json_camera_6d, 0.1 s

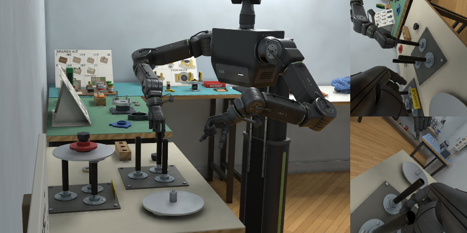R -61 74 1967, -2 98 21, 21 21 -95, 4, tips 5 26 104, 21 50 106, 5 37 59, -8 35 52, -18 34 47. L 121 89 1696, -48 86 -17, 60 18 -78, 61, tips 13 11 103, 13 -89 104, 5 -37 63, -8 -34 56, -18 -33 50. Base. Camera 649, 2 -98 -21
{"right": {"position": [-0.061, 0.074, 1.967], "rotation": [0.978, -0.025, 0.209, 0.210, 0.213, -0.954], "gripper": 0.004, "thumb": [0.005, 0.026, 0.104], "index": [0.021, 0.050, 0.106], "middle": [0.005, 0.037, 0.059], "ring": [-0.008, 0.035, 0.052], "little": [-0.018, 0.034, 0.047]}, "left": {"position": [0.121, 0.089, 1.696], "rotation": [0.640, 0.470, 0.608, 0.603, 0.185, -0.776], "gripper": 0.061, "thumb": [0.013, 0.011, 0.103], "index": [0.013, -0.089, 0.104], "middle": [0.005, -0.037, 0.063], "ring": [-0.008, -0.034, 0.056], "little": [-0.018, -0.033, 0.050]}, "base": [0.000, 0.000, 0.000]}

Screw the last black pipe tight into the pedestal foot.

{"right": {"position": [-0.061, 0.074, 1.967], "rotation": [0.978, -0.024, 0.209, 0.209, 0.213, -0.954], "gripper": 0.000, "thumb": [0.016, 0.035, 0.101], "index": [0.015, 0.042, 0.102], "middle": [0.005, 0.037, 0.058], "ring": [-0.009, 0.035, 0.052], "little": [-0.018, 0.034, 0.047]}, "left": {"position": [0.121, 0.089, 1.696], "rotation": [0.640, 0.470, 0.608, 0.603, 0.185, -0.776], "gripper": 0.061, "thumb": [0.013, 0.010, 0.103], "index": [0.013, -0.089, 0.104], "middle": [0.005, -0.037, 0.063], "ring": [-0.009, -0.034, 0.056], "little": [-0.018, -0.032, 0.051]}, "base": [0.000, 0.000, 0.000]}
